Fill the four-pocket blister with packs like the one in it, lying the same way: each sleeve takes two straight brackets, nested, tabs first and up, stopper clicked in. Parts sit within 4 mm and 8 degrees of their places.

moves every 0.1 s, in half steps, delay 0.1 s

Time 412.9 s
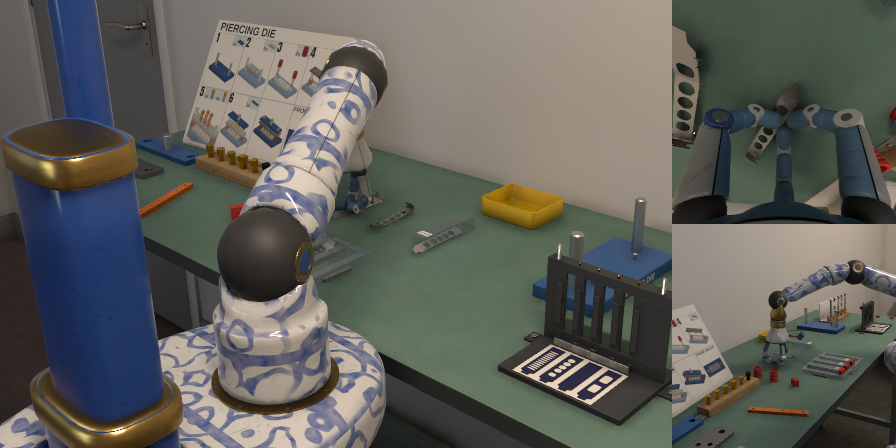C524 R497665648495600507435491575007t500488632i510506633m490506633e502582565

Rt500503501i496497500m505497500
R503500499t500504501i495497500
Rt500504501m504497499
Rt500504501
Rt500501500i496497497m504497497
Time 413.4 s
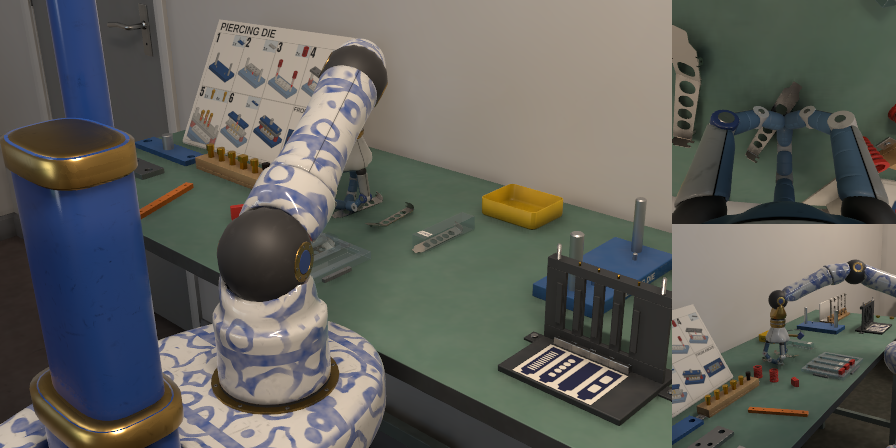C524 R497665648495600507435491575000t500492632i507505634m493505634e502582565

Rt500502498i494495495m507495495
R501502498t500502498
R503500499
hold
hold
R500500500
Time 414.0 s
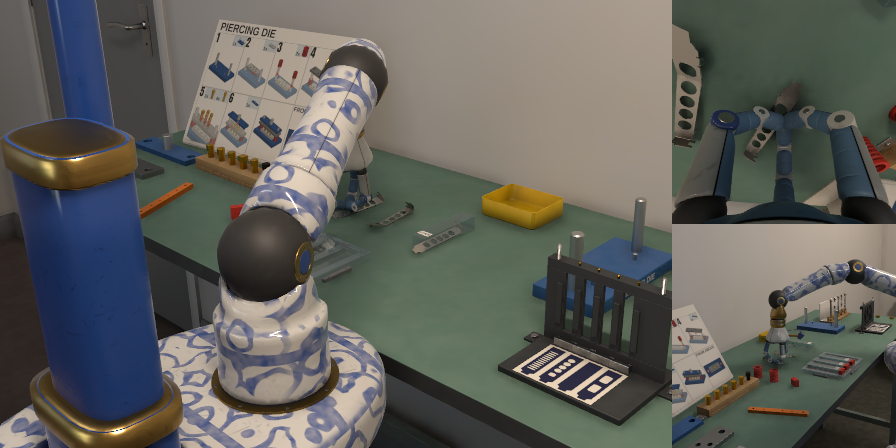C524 R497665648495600507435491575000t500493632i506504634m493504634e502582565

hold
R500496500
R500490500
R500484500
R500478500
R500474500
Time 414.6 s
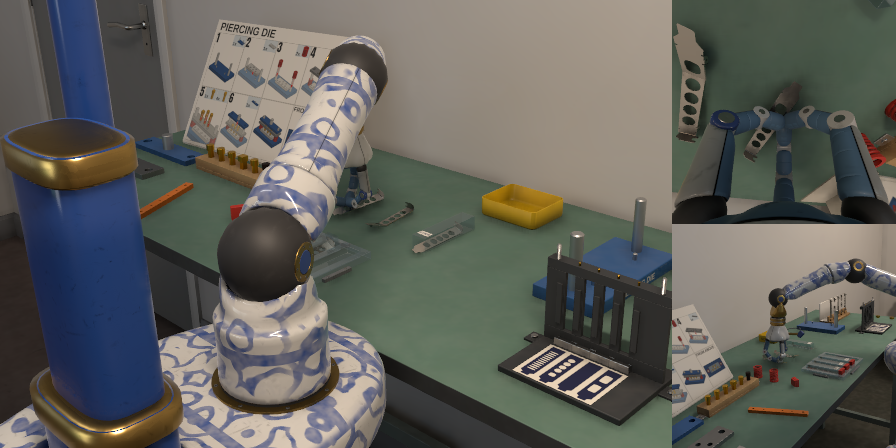C524 R497662648495600507435491575000t500493632i506504634m493504634e502581565

R500474500
R500484500
hold
hold
R504492467500498500500
